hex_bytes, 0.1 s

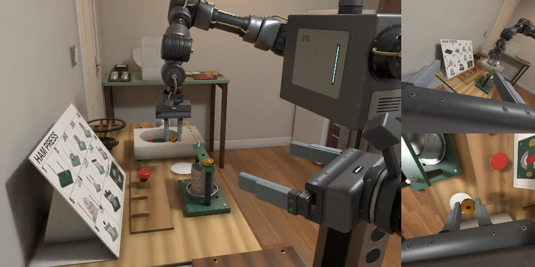R -83 373 987, -1 100 0, -99 -1 -16, 28. L 104 186 394, -70 7 71, 71 -9 70, 110. Camera 1364, 1 34 94, 100 -2 0

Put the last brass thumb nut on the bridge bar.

85E7C37AA8107F8622D19800800800800800800000
